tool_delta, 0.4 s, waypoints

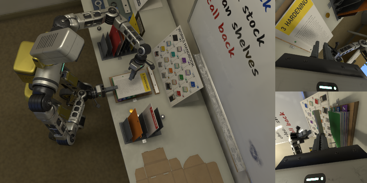R -20 1829 696, 96 0 28, 0 100 1, 3. L 75 1751 735, -29 84 -46, -54 -54 -64, 15. Base. Camera 1916, 6 94 35, 100 -6 0

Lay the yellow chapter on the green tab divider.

R501506500494500499497 L506497526506492499500 B500500500
